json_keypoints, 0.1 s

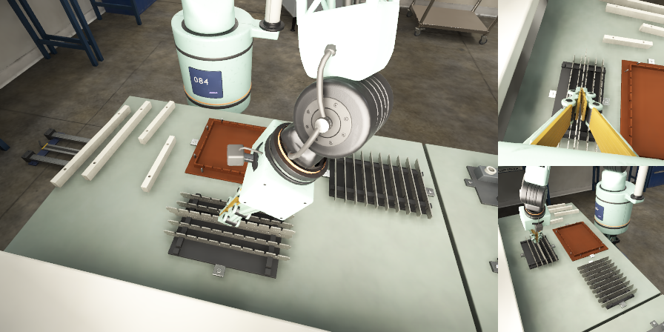R 679 233 91, 2 -42 -91, -100 -1 -2, 1. Camera 909 310 581, -60 -10 -79, -20 98 3
{"arm": {"points": [676.3, 282.8, 200.2, 689.3, 232.8, 91.4, 668.2, 232.6, 91.0]}}

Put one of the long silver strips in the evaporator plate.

{"arm": {"points": [622.5, 284.2, 200.1, 632.4, 233.8, 91.2, 612.4, 233.7, 91.3]}}
